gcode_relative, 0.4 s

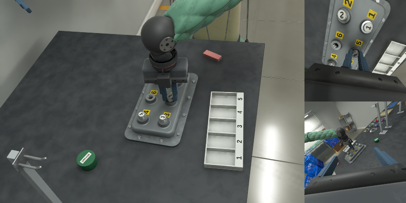R 814 -271 286, 47 84 -27, 80 -54 -27, 110. L 918 124 61, 0 0 -100, -23 97 0, 19. Camera 1469 387 718, -58 -34 -74, -35 92 -15

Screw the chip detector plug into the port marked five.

T1 G91 G1 X0.0 Y0.1 Z0.0
T2 G91 G1 X-0.6 Y0.3 Z2.8 A0.0 B-0.2 C0.0 S39.6
